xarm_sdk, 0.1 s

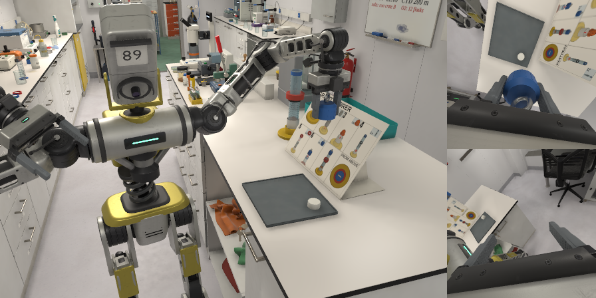R 254 -209 366, 50 62 -61, 63 -74 -24, 110. L 260 507 345, 0 0 -100, 7 100 0, 59. Base. Camera 1044 -176 726, -82 37 -45, 42 91 -2
right.set_servo_cartesian([254.1, -208.6, 365.7, -158.6, -49.0, 23.8])
right.set_gripper_position(850)
left.set_servo_cartesian([260.0, 506.8, 345.4, 179.8, -0.1, 175.9])
left.set_gripper_position(455)
base.move(0.0, 0.0, 0.0)

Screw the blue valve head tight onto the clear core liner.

right.set_servo_cartesian([254.3, -208.3, 365.6, -158.6, -49.0, 23.8])
left.set_servo_cartesian([257.5, 504.1, 352.7, 180.0, -0.1, 175.9])
left.set_gripper_position(373)
